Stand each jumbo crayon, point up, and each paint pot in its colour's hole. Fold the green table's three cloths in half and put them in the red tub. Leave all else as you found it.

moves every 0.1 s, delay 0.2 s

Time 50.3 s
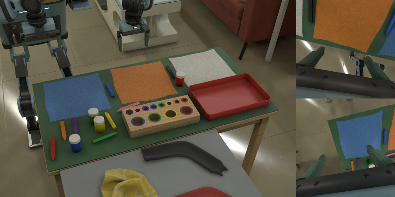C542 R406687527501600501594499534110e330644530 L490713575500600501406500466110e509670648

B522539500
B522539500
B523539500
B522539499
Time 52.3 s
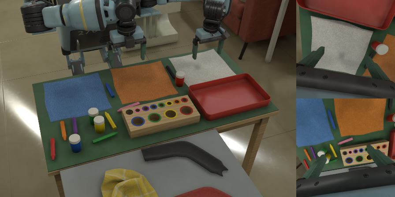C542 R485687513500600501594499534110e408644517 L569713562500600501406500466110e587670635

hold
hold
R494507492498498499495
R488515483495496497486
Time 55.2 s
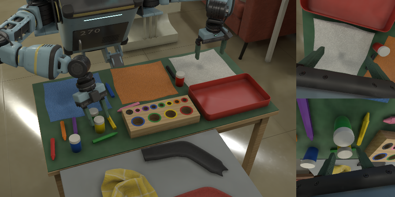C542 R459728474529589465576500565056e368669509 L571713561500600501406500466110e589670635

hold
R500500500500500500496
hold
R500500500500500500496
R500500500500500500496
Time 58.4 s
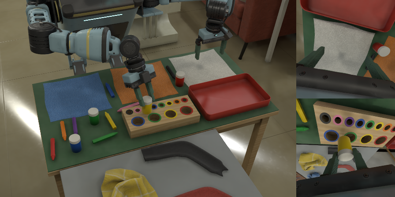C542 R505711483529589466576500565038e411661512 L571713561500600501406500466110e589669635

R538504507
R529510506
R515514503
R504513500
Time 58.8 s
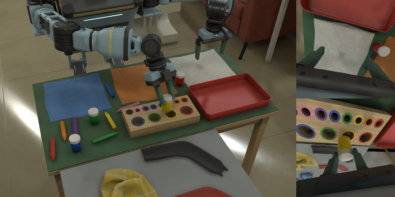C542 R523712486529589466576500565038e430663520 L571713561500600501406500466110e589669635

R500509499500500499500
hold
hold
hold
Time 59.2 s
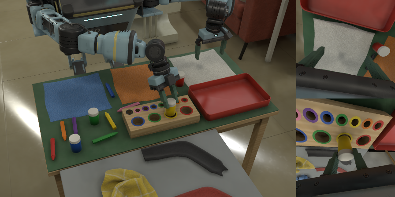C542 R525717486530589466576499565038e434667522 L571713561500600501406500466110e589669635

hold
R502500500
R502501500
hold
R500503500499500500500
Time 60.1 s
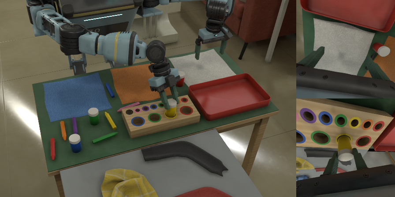C542 R526719486530589465576500565038e435668522 L571713561500600501406500466110e589669635

R500506500
R500506500
R500505500
R500505500
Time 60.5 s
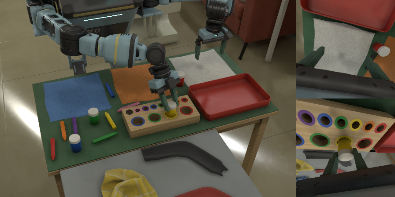C542 R526721486530589465576500565038e435669522 L571713561500600501406500466110e589669635

R500505500
R500505500
R500505501
R500505501
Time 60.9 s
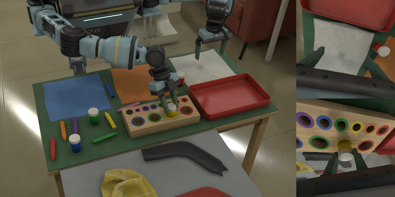C542 R526724486530589465576500565038e435670521 L571713561500600501406500466110e589669635

R500505500
R500506500
R500506500
R500500500
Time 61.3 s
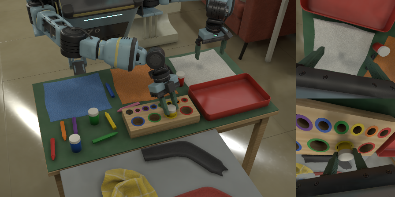C542 R526726486530589465576500565038e435671521 L571713561500600501406500466110e589669635

hold
hold
hold
hold
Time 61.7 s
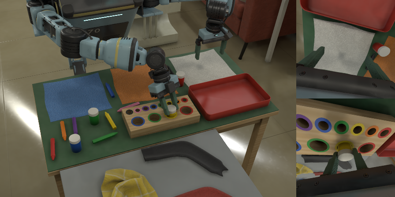C542 R526726486530589465576500565038e435671521 L571713561500600501406500466110e589669635

hold
R500500500500500500516
hold
hold
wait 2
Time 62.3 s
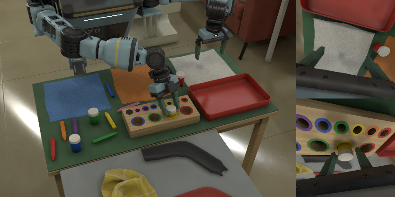C542 R526726486530589465576500565054e435671521 L571713561500600501406500466110e589669635

hold
R500489501
R498477502501500501500
R488471503501500501503
R477473502
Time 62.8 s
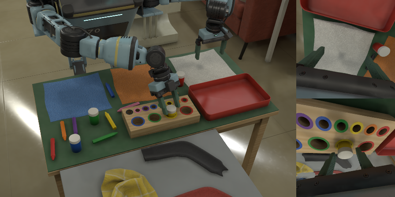C542 R526723486530589465576500565054e435671521 L571713561500600501406500466110e589669635

R465483499
R458495498
R455501498
R455502498
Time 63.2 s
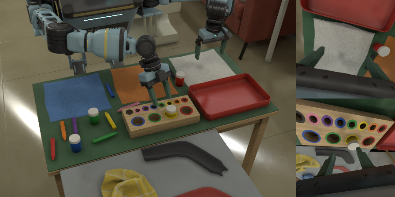C542 R515713487529589465576500565057e425663517 L571713561500600501406500466110e589669635

R455501498
R455501498
R455502498
R455502498501500500503
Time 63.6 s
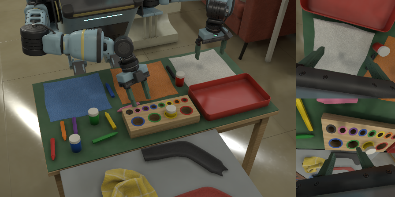C542 R495714486529589465576500565057e405661510 L571713561500600501406500466110e589669635

R455501498
R456501498e456499502
R455501498e457497505
R456502498
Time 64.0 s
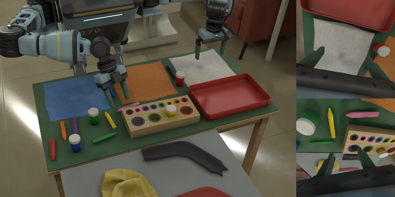C542 R475714486530589466576500565060e385662508 L571713561500600501406500466110e589669635

R459508498
R463515498
R477523499
R492527500
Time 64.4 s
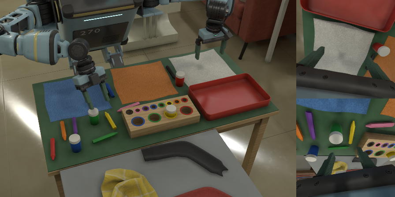C542 R456717485530589466576500565060e366662511 L571713561500600501406500466110e589670635

R499525501
R500518500
R500509500
hold
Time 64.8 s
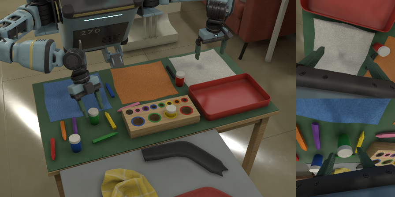C542 R452727485529589466576500565060e360668512 L571713561500600501406500466110e589670635

R500500500
hold
R500500500500500500496
hold
R500500500500500500496
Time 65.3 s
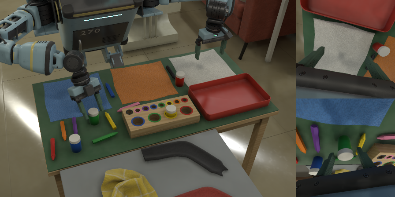C542 R452729485529589466576500565060e360669512 L571713561500600501406500466110e589670635

hold
R500500500500500500496
hold
R500500500500500500496
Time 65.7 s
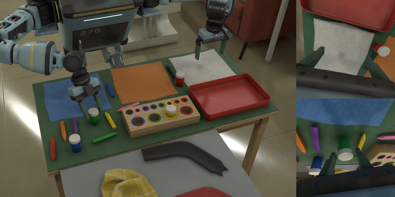C542 R452729485529589466576500565048e360669512 L571713561500600501406500466110e589670635

hold
R500500500500500500496
hold
R500500500500500500496
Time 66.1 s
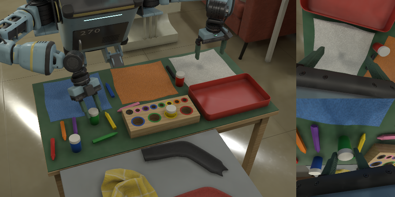C542 R452729485529589466576500565040e360669512 L571713561500600501406500466110e589670635

hold
R500500500500500500496
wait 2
R500488499
R501475499
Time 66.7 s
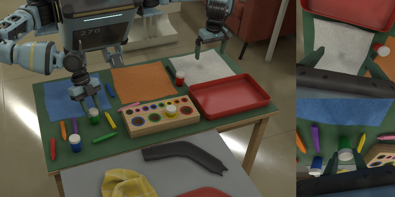C542 R452729485529589466576500565038e360669512 L571713561500600501406500466110e589670635

R503464500e502480502 Le500500501
R508461500499500500500
R523470498
R537485498
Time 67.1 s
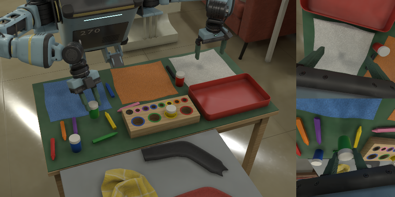C542 R453717485529589466576500565038e361665512 L571713561500600501406500466110e589670635

R544495497
R546499498
R547501498e547498496
R546501498e547498499
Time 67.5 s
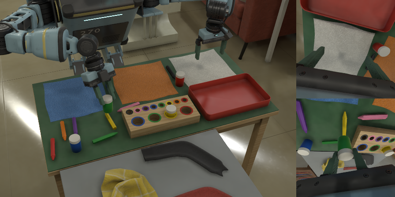C542 R469711484529589466576500565038e374660509 L571713561500600501406500466110e589670635

R546501497e544499502
R546501497
R546499497
R544500498
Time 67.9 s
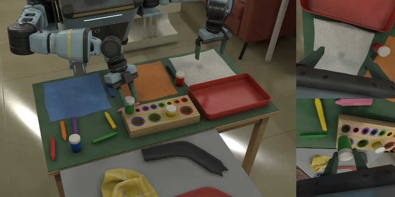C542 R490712482529589466576500565038e395660509 L571713561500600501406500466110e589670634

R538504498
R530508499
R517512499
R506514499
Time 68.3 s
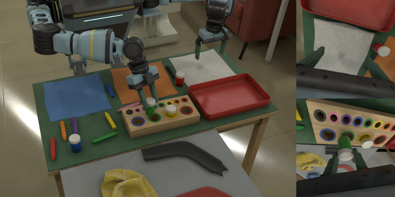C542 R508713481529589466576500565038e414662512 L571713561500600501406500466110e589670634

R500509499
R499503500
hold
hold
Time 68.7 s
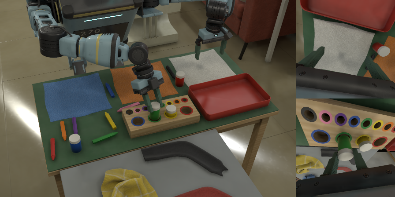C542 R510717481529589465576500565038e419665514 L571713561500600501406500466110e589670634

R500500500
hold
R501500500
R501501500
R500502500
R500503500
R500504500
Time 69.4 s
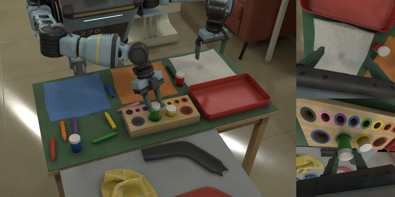C542 R511718481529589465576500565038e419665514 L571713561500600501406500466110e589670634

R500505500
R500505500
R500505500
R500505500
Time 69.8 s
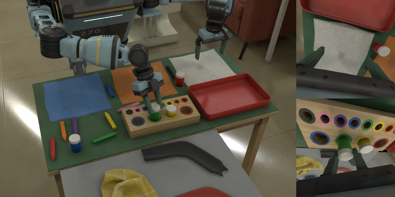C542 R511720481529589465576500565038e419666513 L571713561500600501406500466110e589670634

R500505500
R500505500
R500505501
R500505501
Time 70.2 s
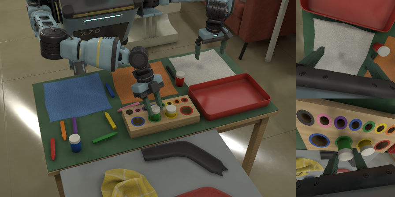C542 R511722481529589465576500565038e419667513 L571713561500600501406500466110e589670634

R499505500
R499505500
R500505500
R500505500
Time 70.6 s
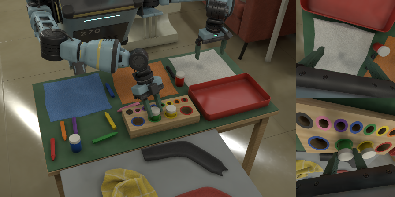C542 R511724481529589465576500565038e419669513 L571713561500600501406500466110e589670634

R500505500
R500504500
R500504500
R500500500
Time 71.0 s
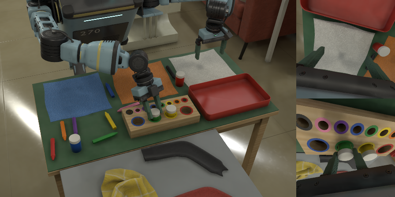C542 R511726481530589465576500565038e419670513 L571713561500600501406500466110e589670634

hold
hold
hold
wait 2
R500500500500500500514
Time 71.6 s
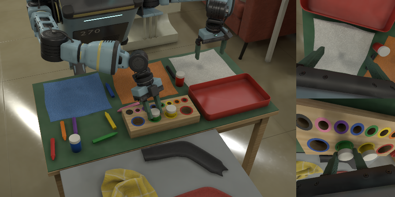C542 R511726481529589465576500565038e419670513 L571713561500600501406500466110e589670634

hold
hold
hold
hold
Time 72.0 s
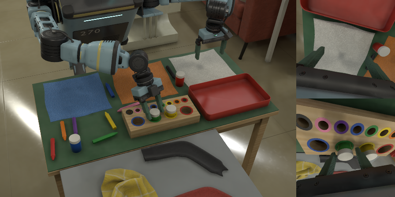C542 R511726481529589465576500565052e419669513 L571713561500600501406500466110e589670634

hold
R500488501
R498477501500500500503
R488471498
R477474493
R466484486
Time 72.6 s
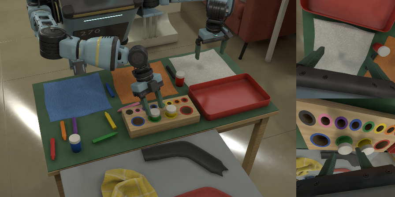C542 R510719481529589465576500565055e418667513 L571713561500600501406500466110e589670634

R460496483
R458501481
R458501481
R457502481500500500503
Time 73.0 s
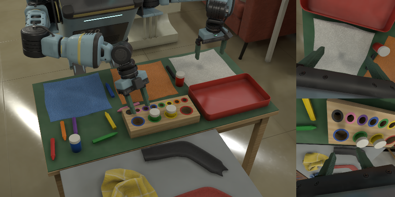C542 R494714475530589465576500565055e405663510 L571713561500600501406500466110e589670634

R458502481
R458502481
R458501481
R458501481e467499503
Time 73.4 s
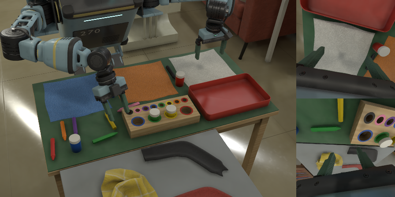C542 R476714467530589465576500565058e388664508 L571713561500600501406500466110e589670634

R458501481501500500503e467499505
R458501481e470503505
R457503481
R460507482
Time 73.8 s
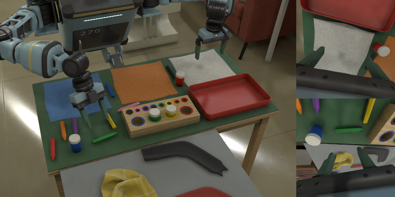C542 R457715459530589466576499565061e372665509 L571713561500600501406500466110e589670635

R465514485
R478523490
R491528496
R499526500
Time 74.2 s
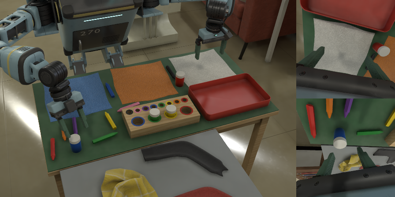C542 R441719452530589466576499565061e360669512 L571713561500600501406500466110e589670634

R500518500
R500509500
hold
hold
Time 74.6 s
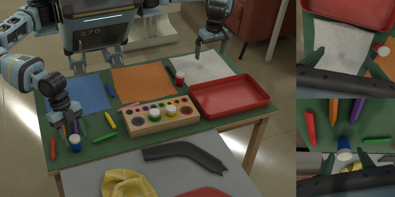C542 R440729451530589466576500565061e359673512 L571713561500600501406500466110e589670634

hold
R501500500500500501496
hold
R500500500500500500496
hold
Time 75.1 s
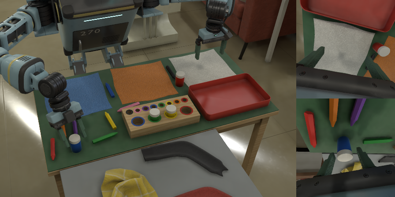C542 R440729451529589466576500565057e359674512 L571713561500600501406500466110e589670634

R500500500500500500496
hold
R500500500500500500496
hold
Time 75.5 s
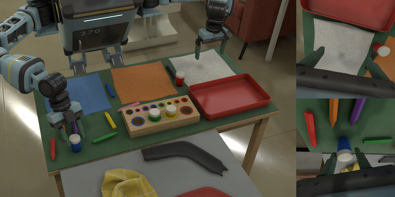C542 R440729451529589466576500565049e359674512 L571713561500600501406500466110e589670634

R500500500500500500496
hold
R500500500500500500496
hold
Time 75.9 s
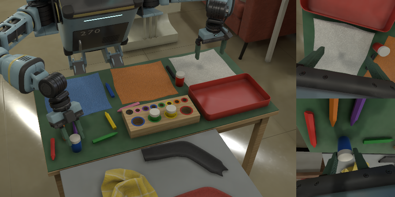C542 R440729451529589466576500565041e359674512 L571713561500600501406500466110e589670634

R500500500500500500496
hold
R500500500500500500496
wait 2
R500488500
R501475500
R503463502e503482500
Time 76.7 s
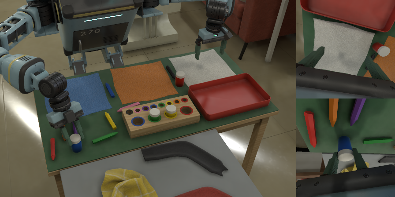C542 R440729451529589466576500565038e359674512 L571713561500600501406500466110e589670634

R509459504e506481500
R522470510e514484497
R535485516
R542496519
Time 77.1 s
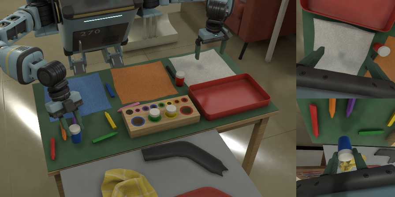C542 R442715452529589466576500565038e360667512 L571713561500600501406500466110e589670634

R543499519
R544500520500500499500
R544501520
R543501519e535495498
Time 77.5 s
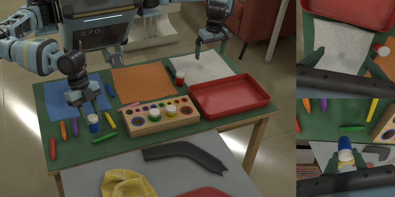C542 R458711460529589466576500565038e372664509 L571713561500600501406500466110e589670634

R543500520
R543499520
R541501519
R536504517
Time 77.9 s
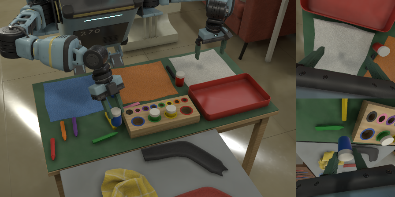C542 R478711468530589466576500565038e387662508 L571713561500600501406500466110e589670634

R529508513
R517512507
R506514503
R500509500
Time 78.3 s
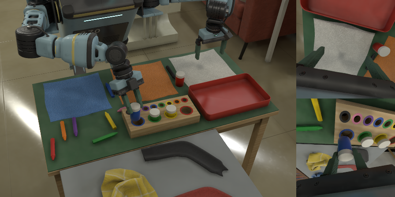C542 R493713475529589466576500565038e402663509 L571713561500600501406500466110e589670634

R499503500
hold
hold
hold
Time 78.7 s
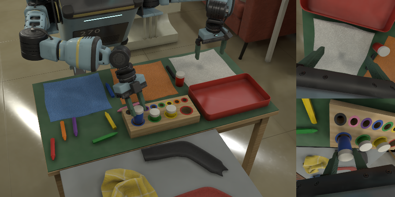C542 R495717476530589466576500565038e403665509 L571713561500600501406500466110e589670634

R499500500
R499500500499501500500
R499501500
R500502500
R500503500
